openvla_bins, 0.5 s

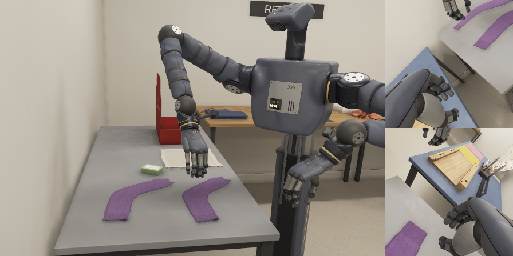R 20 141 1111, -3 97 26, 34 25 -91, 24, tips 15 27 124, 21 66 125, 4 66 125, -12 67 122, -28 69 109. L 295 195 936, -3 97 25, 100 3 1, 24, tips 15 -27 124, 21 -66 125, 4 -66 125, -12 -67 122, -28 -69 109. Base. Camera 586, 3 -97 -25

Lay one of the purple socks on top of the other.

128 128 128 128 128 128 63 128 128 128 128 128 128 128 128 128 128 128 128 128 128 128 128 128 128 128 128 128 63 128 128 128 128 128 128 128 128 128 128 128 128 128 128 128 193 128 128
